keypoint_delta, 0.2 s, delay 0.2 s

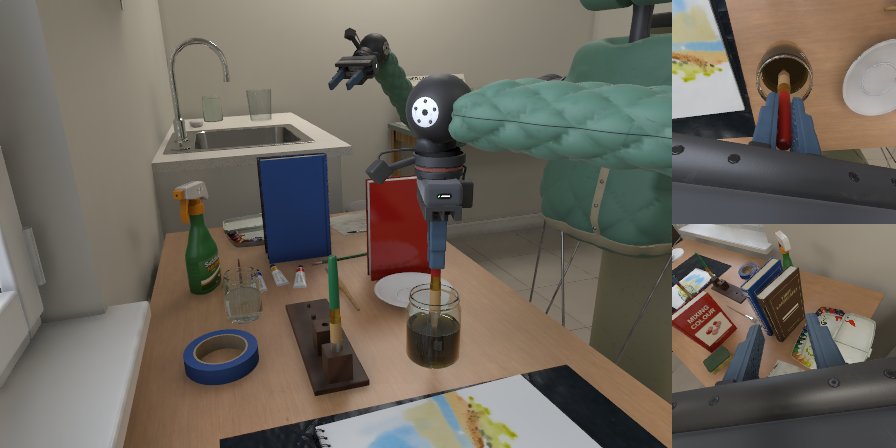R 11 66 1352, -49 43 -76, -84 -1 54, 45. L 132 275 641, 0 100 0, 6 0 100, 13. Base. Camera 439, -1 32 95, 100 4 0

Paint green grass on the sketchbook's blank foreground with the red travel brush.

R500500500 L500448500499501487500501512 B500500500
